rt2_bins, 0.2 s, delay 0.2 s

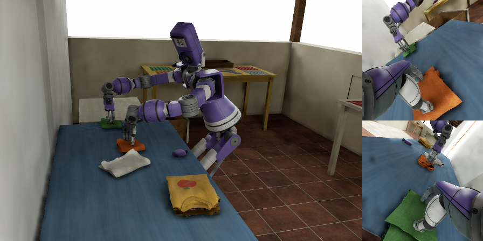R 596 -151 842, 0 0 -100, 0 100 0, 57, tips 15 11 124, 21 83 126, 4 83 125, -12 83 122. L 519 235 849, 0 0 -100, -14 99 0, 67, tips 15 -6 125, 21 -87 126, 4 -88 125, -12 -88 122. Base. Camera 734 1923 1560, -27 -91 -32, -96 27 5

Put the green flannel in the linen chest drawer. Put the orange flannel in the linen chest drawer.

0 128 128 125 128 128 128 104 128 128 128 128 128 128 128 128 128 128 128 128 128 128 124 128 128 128 77 128 128 128 128 128 128 128 128 128 128 128 128 128 128 128
